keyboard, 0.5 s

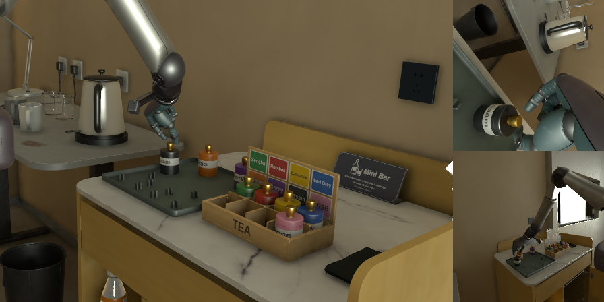R -127 321 1322, 38 87 33, -66 0 75, 18, tips 15 24 124, 16 71 125, 6 43 74, -10 40 66, -21 39 59. Base. Camera 417, 1 25 97, 100 -5 0

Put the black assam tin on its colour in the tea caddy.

> f10 x10 thumb 0 6 0 index 0 -5 0
